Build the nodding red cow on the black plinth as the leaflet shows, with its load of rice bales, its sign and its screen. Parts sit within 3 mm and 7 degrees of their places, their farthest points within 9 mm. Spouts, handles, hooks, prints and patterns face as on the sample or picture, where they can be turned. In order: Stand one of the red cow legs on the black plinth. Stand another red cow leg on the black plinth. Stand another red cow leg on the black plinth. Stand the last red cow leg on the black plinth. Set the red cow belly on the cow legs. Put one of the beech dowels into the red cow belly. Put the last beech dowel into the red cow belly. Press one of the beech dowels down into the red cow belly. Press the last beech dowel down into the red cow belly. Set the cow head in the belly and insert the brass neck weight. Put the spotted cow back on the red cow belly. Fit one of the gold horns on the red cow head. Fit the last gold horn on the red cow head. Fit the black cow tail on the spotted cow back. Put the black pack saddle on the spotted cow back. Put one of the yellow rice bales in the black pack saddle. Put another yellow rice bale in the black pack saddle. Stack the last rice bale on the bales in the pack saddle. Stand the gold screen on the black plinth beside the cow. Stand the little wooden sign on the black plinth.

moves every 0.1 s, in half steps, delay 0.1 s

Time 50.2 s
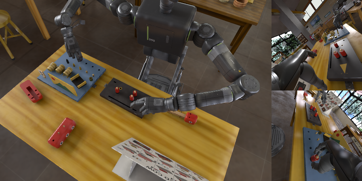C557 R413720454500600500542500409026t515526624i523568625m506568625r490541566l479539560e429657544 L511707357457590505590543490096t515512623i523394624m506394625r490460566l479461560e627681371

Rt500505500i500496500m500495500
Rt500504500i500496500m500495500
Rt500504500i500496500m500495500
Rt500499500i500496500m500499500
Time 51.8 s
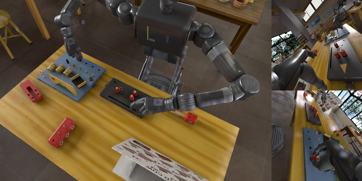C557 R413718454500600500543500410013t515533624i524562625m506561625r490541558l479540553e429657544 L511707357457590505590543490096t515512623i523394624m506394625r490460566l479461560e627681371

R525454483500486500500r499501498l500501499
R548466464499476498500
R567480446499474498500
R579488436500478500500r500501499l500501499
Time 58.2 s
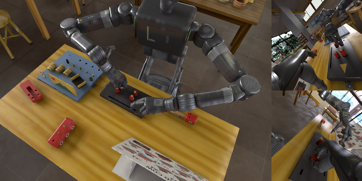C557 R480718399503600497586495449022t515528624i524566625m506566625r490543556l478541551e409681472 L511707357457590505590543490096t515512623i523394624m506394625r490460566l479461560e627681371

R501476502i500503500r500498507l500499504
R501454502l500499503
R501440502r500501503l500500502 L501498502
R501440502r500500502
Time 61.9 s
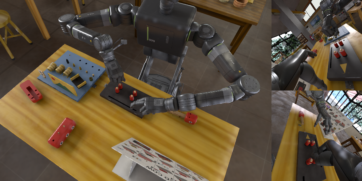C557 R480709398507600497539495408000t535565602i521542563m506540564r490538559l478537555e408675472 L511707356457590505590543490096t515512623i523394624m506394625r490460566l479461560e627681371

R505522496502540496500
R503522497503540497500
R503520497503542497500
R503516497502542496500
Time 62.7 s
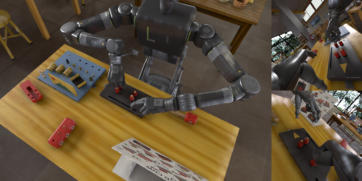C557 R481717397510599496482498402000t535565602i521542563m506540564r490538559l478537555e412682460 L511707356457590505590543490096t515512623i523394624m506394625r490460566l479461560e627681371

R500504500502536499500
R501506502502528499500
R500504503502518499500
hold
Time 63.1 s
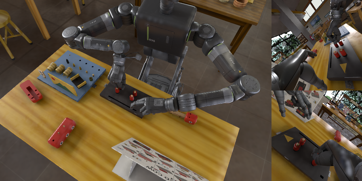C557 R482718396511599495459500409000t535565602i521542563m506540564r490538559l478537555e415683454 L511707356457590505590543490096t515512623i523394624m506394625r490460566l479461560e627681371

hold
hold
R501502502
R503508500
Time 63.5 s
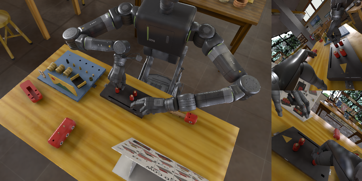C557 R481719397511599495458500409000t535565602i521542563m506540564r490538559l478537555e415683454 L511707356457590505590543490096t515512623i523394624m506394625r490460566l479461560e627681371

R502510499
R499508498
R500508500
hold
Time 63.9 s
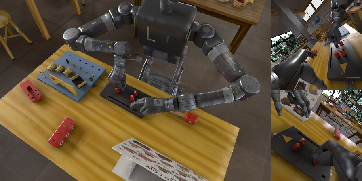C557 R482720396510599494458499409000t535565602i521542563m506540563r490538559l478537555e415684454 L511707357457590505590543490096t515512623i523394624m506394625r490460566l479461560e627681371

hold
hold
R500510503
R501516504
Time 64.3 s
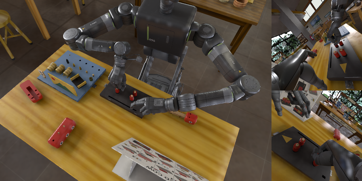C557 R482720396510599494458499409000t535565602i521542563m506540563r490538559l478537555e416684453 L511707356457590505590543490096t515512623i523394624m506394625r490460566l479461560e627681371

R499520506
R501524507m500501502
R501528507503500497500
R501532507
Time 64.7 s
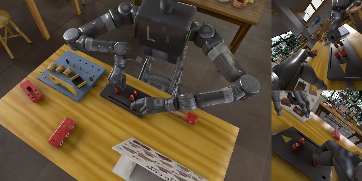C557 R481720396509599492458497410000t535565602i521542563m506540563r490538559l478537555e415685454 L511707357457590505590543490096t515512623i523394624m506394625r490460566l479461560e627681371

R501534507
hold
hold
R502514506
R501494504
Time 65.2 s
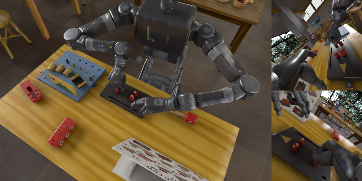C557 R481720396508599491458496410000t535565602i521542563m505540563r490538559l478537555e416685454 L511707357457590505590543490096t515512623i523394624m506394625r490460566l479461560e627681371

R501472502m500501502e496476495
R501450502
R503436503m500500499
R501438504
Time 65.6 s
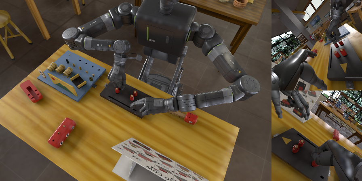C557 R481714396510599495458500409000t535565602i521542563m505541566r490538559l478537555e415680452 L511707356457590505590543490096t515512623i523394624m506394625r490460566l479461560e627681371

R500460503
Rm500499499
hold
hold
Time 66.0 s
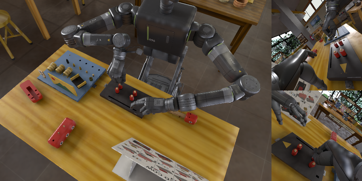C557 R482707396511599495458500409000t535565602i521542563m506540564r490538559l478537555e416677451 L511707356457590505590543490096t515512623i523394624m506394625r490460566l479461560e627681371

hold
Rt499499502i500498504m500500501
Rt499488511i499494524m500499512
Rt493464522i501512552m499510540r500500502l500500501
Rt490442522i504550558m500541557r500501505l500501502
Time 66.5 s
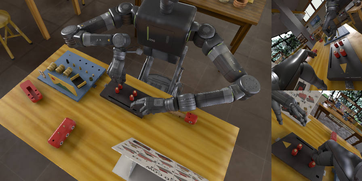C557 R482707396511599495458500409000t533542619i520541603m506541591r490538560l478537555e416677451 L511707356457590505590543490096t515512623i523394624m506394625r490460566l479461560e627681371

Rt482440510i506568537m500564546l501501503
Rt486457500i502550509m501556521l501500502
Rt490477495i500522496m502529502r500501502l501500502
Ri499508497m501511499
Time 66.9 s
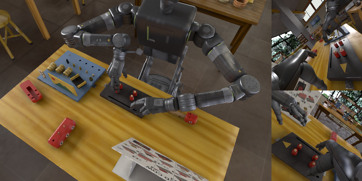C557 R482707396511599495458500409096t516490624i524602625m506603625r490539564l479538558e415677451 L511707356457590505590543490096t515512623i523394624m506394625r490460566l479461560e627681371

Ri500504499
Rt500499500r500501501l500501501
Rr500501501
hold
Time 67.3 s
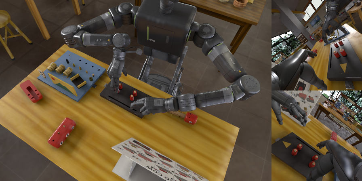C557 R482707396511599495458500409096t515487623i524606624m506606625r490540565l479539559e415677451 L511707356457590505590543490096t515512623i523394624m506394625r490460566l479461560e627681371

hold
R498474501500502500500t500505501i500496501m500495500
R488452502501506502500
R454452501503508503500t500505501i500494501m500495500
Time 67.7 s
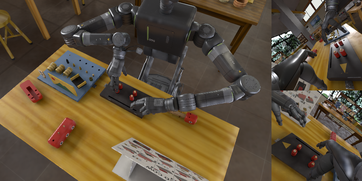C557 R481703396510599495456500410096t515492624i524602625m506603625r490540566l479539559e416674450 L511707356457590505590543490096t515512623i523394624m506394625r490460566l479461560e627681371

R418466500503510503500t500505500i500495500m500495500
R395480501501508502500t500508502i500497501m500497501
R389488500501506502500t500502500i500500499m500498500e466490597
R391494499501506502500i500499500m500499500
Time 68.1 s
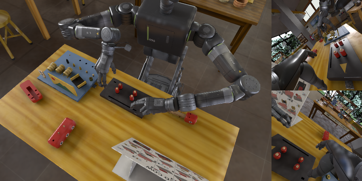C557 R458698396508600496451501413085t515498625i524597626m506598626r490540566l479539559e409672466 L511707357457590505590543490096t515512623i523394624m506394625r490460566l479461560e627681371

R393494499500506503500i500499499
R392496500500506503500m500499500
R389496500500506503500
R392498500501506502500
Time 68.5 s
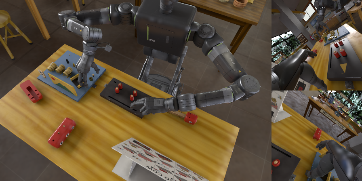C557 R438697395507600496448501415086t515496624i524597625m506597625r490540566l479539559e406671482 L511707356457590505590543490096t515512623i523394624m506394625r490460566l479461560e627681371

R393498499501508502500
R393498499500508503500
R393498499501508504500
R392498500501508504500
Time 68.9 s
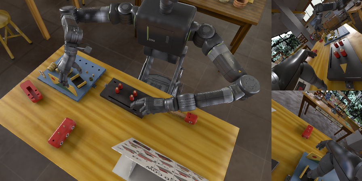C557 R413697395505600497443501418086t515496624i524597625m506597625r490540566l479539559e406671490 L511707356457590505590543490096t515512623i523394624m506394625r490460566l479461560e627681371

R393498499500506503500
R393498499500506503500e500494503
R393498499501508502500e499492496
R393498499500508503500
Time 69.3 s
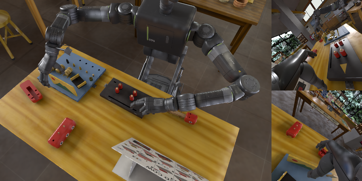C557 R392698394505600498439501421086t515496624i524597625m506597625r490540566l479539559e406670491 L511707357457590505590543490096t515512623i523394624m506394625r490460566l479461560e627681371

R393500499500506503500
R395502501501506504500
R396508499501506504500
R398518498501508504500
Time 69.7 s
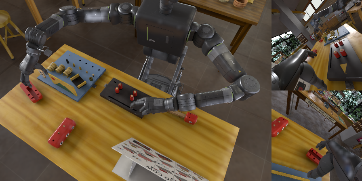C557 R370699394503600498436501423086t515496624i524597625m506597625r490540566l479539559e406671487 L511707357457590505590543490096t515512623i523394624m506394625r490460566l479461560e627681371

R405530497501510504500
R431554497501510504500
R459576497501510504500
R484578500501508504500
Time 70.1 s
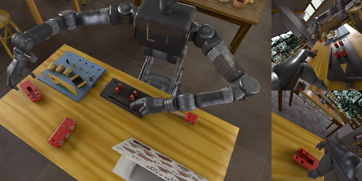C557 R354710394501600500431501428086t515496624i524597625m506597625r490540566l479539559e406674480 L511707356457590505590543490096t515512623i523394624m506394625r490460566l479461560e627681371

R497560503
R504532502501502502500e501504502
hold
hold
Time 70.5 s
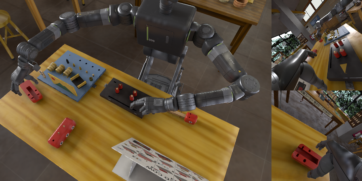C557 R353718394500600500429500429086t515496624i524597625m506597625r490540566l479539559e407676481 L511707357457590505590543490096t515512623i523394624m506394625r490460566l479461560e627681371

R503498500
hold
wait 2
R504494499
hold
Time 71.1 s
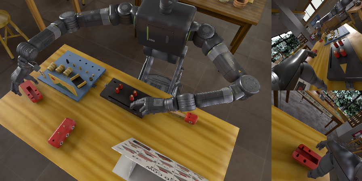C557 R354719394500600500429500429086t515496624i524597625m506597625r490540566l479539559e407676481 L511707357457590505590543490096t515512623i523394624m506394625r490460566l479461560e627681371

hold
hold
R504504502t500503500i500496500m500497500
R504512502498500501500t500506500i500494500m500495500
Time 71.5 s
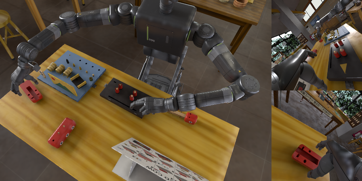C557 R354719394500600500429500429084t515497624i524596625m506597625r490540566l479539559e407676481 L511707357457590505590543490096t515512623i523394624m506394625r490460566l479461560e627681371

R504518502i500494500
R503520503t500505500i500494500m500495500
R503516500t500505500i500494500m500495500
R503512500t500505500i500494500m500495500
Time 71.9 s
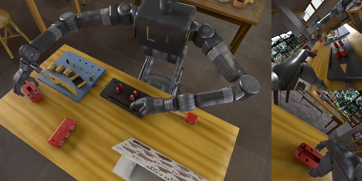C557 R354723394500600500429500429070t515504624i524588625m506590625r490540566l479539559e407678482 L511707357457590505590543490096t515512623i523394624m506394625r490460566l479461560e627681371

R503504500t500505500i500494500m500495500
Rt500505500i500494500m500495500
Rt500505500i500494500m500495500
Rt500505500i500495500m500495500
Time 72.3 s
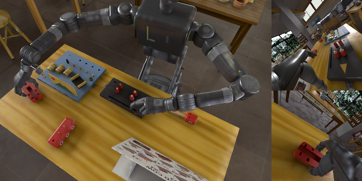C557 R354724394500600500429500429059t515509624i524581625m506584625r490540566l479539559e407678482 L511707357457590505590543490096t515512623i523394624m506394625r490460566l479461560e627681371

Rt500499500i500500501m500495500
Ri500501500m500495500
Rt500502500i500499500m500499500
Rt500513499i499494499m500496499r500500499l500500499
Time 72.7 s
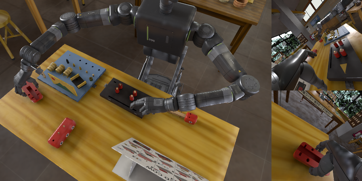C557 R354724394500600500429500429058t515507624i524581625m506580626r490540566l479539559e407678482 L511707357457590505590543490096t515512623i523394624m506394625r490460566l479461560e627681371

Rt501524498i499489499m500492498r500500497l501500497
Rt501529496i499487498m500488497
Rt502527496i499487498r500500497l501501497
Rt502528495i499485498m500486496r500500497l501500497
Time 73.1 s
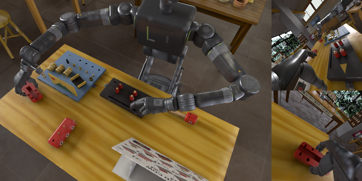C557 R354724394500600500429500429054t515511624i524580625m506580625r490540563l479539556e407678482 L511707357457590505590543490096t515512623i523394624m506394625r490460566l479461560e627681371

Rl500500498
Rr500500497l500500498
hold
Rr500501497l500501498
R503492500
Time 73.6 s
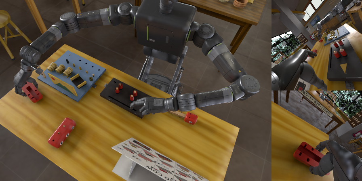C557 R354724394500600500429500429054t515511624i524580625m507580625r490540559l479540553e407678482 L511707357457590505590543490096t515512623i523394624m506394625r490460566l479461560e627681371

R503470500
R503442500500498500500m499487497r500501499l500501499
R504414502500496500500
R510398502500496500500
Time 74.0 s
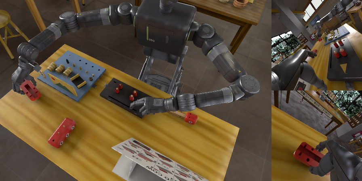C557 R354715394500600500430500428054t515511624i524580625m506580625r490542557l478541552e407675481 L511707356457590505590543490096t515512623i523394624m506394625r490460566l479461560e627681371

R534398501500494500500r499501499l500501499
R566414498500492500500
R591438498500492500500
R607460498500494500500e497486525
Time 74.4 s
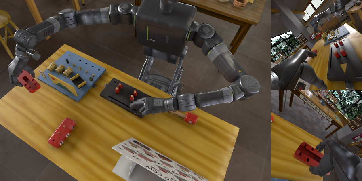C557 R365697393500600499434499425054t515511624i524580625m506580625r490542556l478542551e406671484 L511707356457590505590543490096t515512623i523394624m506394625r490460566l479461560e627681371

R612476499500496500500
R614486497502496499500
R616492496502496499500
R616496496502496499500
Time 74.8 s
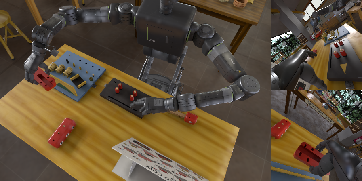C557 R388694393499600500436499423054t515511624i524580625m506580625r490542556l478542551e406670487 L511707357457590505590543490096t515512623i523394624m506394625r490460566l479461560e627681371

R616498496499496498500
R617498498499494498500
R615498499e501496476
R614496497502496499500
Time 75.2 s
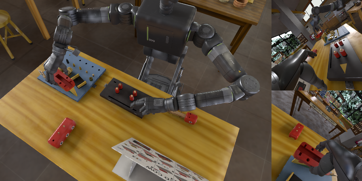C557 R412694392499600499438499421054t515511624i524580625m506580625r490542556l478542551e406670485 L511707356457590505590543490096t515512623i523394624m506394625r490460566l479461560e627681371

R616496496502494499500
R616498496502494499500
R613498496500494500500
R614496497
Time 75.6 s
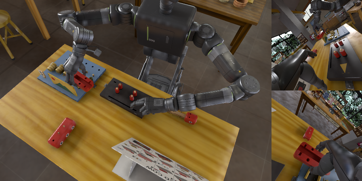C557 R435694391499600500441499419054t515511624i524580625m506580625r490542556l478542551e407670474 L511707356457590505590543490096t515512623i523394624m506394625r490460566l479461560e627681371

R612496499502496499500e518492424
R612498499502496499500e524486419
R614500497500496500500e528470418
R614500497500496500500e535446420
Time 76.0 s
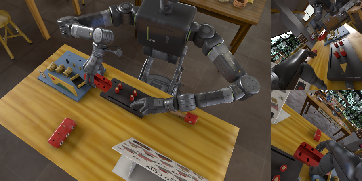C557 R459694390499600500443499418054t515511624i524580625m506580625r490542556l478542551e412667457 L511707356457590505590543490096t515512623i523394624m506394625r490460566l479461560e627681371

R614502497500496500500e542430422
R612506499502494499500e550424426
R605520499502494499500e554434430
R588534500499494498500e549466440
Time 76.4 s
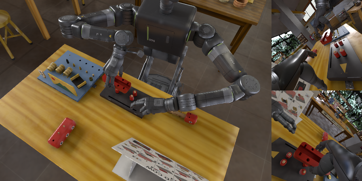C557 R481697390499600500446500416054t515511624i524580625m506580625r490542556l478542551e422653441 L511707356457590505590543490096t515512623i523394624m506394625r490460566l479461560e627681371

R554546503499494498500e531504459
R520548502e509524482
R500532503
hold
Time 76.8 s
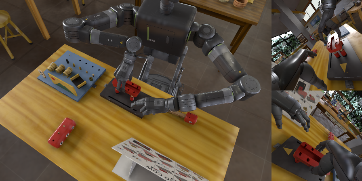C557 R489706390500600500449500414054t515511624i524580625m506580625r490542556l478542551e426654436 L511707356457590505590543490096t515512623i523394624m506394625r490460566l479461560e627681371

hold
hold
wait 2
R497498503
hold
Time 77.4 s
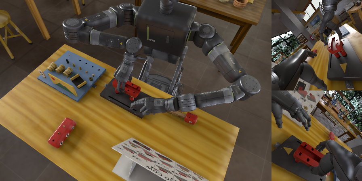C557 R488706390500600500449500414054t515511624i524580625m506580625r490542556l478542551e426655436 L511707356457590505590543490096t515512623i523394624m506394625r490460566l479461560e627681371

R497498503
hold
hold
hold
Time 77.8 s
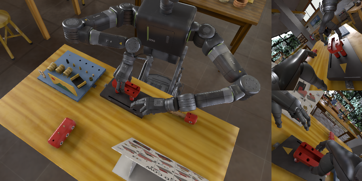C557 R488706390500600500449500414054t515511624i524580625m506580625r490542556l478542551e426655436 L511707356457590505590543490096t515512623i523394624m506394625r490460566l479461560e627681371

R500502503502500499500
R500504503
R498506501
R500504500
R501502502
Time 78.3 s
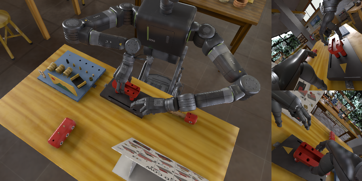C557 R488707389500600500449501414054t515511624i524580625m506580625r490542556l478542551e425656436 L511707356457590505590543490096t515512623i523394624m506394625r490460566l479461560e627681371

R500502503
R500502503
R500502503
hold
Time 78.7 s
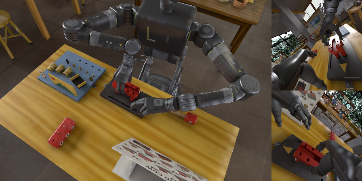C557 R488708390500600500449500414054t515511624i524580625m506580625r490542556l478542551e426656436 L511707356457590505590543490096t515512623i523394624m506394625r490460566l479461560e627681371

hold
R500506503t503530494i498484498m500485497
R500512503t504533493i498483497
R500518503501500502500i498482497m500484496
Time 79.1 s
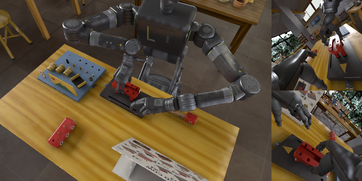C557 R488709390500600500449500414054t515511624i523580625m506580625r490542556l478542551e425657436 L511707356457590505590543490096t515512623i523394624m506394625r490460566l479461560e627681371

R500520503
R501522504504500502500
R501520504
hold
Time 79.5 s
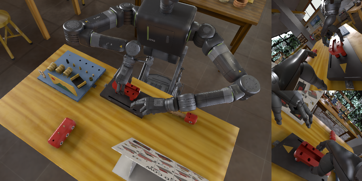C557 R488711390499600501448500414053t516511624i523579625m506579625r490542556l478542551e426658435 L511707356457590505590543490096t515512623i523394624m506394625r490460566l479461560e627681371

hold
R501516504t502534493i499483497
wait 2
R501506504t501518498i500492499m500492498
R500498503500500500500t501500500i500500501m500499500
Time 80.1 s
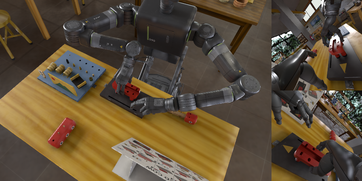C557 R488711390499600501448500414054t515510624i523580625m507580625r490542556l478542551e426658435 L511707356457590505590543490096t515512623i523394624m506394625r490460566l479461560e627681371

R500498503t500499500i500501500m500501500
Rt500499500i500501500m500501500
Rt500499500i500502500m500502500
Rt500498500i500503500m500502500
Rt500494500i500508500m500508500r500500503l501498502
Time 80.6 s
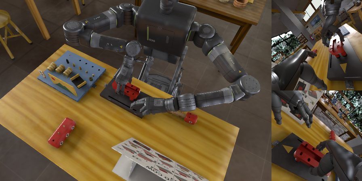C557 R488711390499600501448500414060t516507624i523582625m507582625r490542556l478542551e426658435 L511707356457590505590543490096t515512623i523394624m506394625r490460566l479461560e627681371

Rt500496500i500506500r500499504l500499503
Rt500499500m500505500r501497504l501498506
R498494501r500499505l500499504
R498480501r500499505
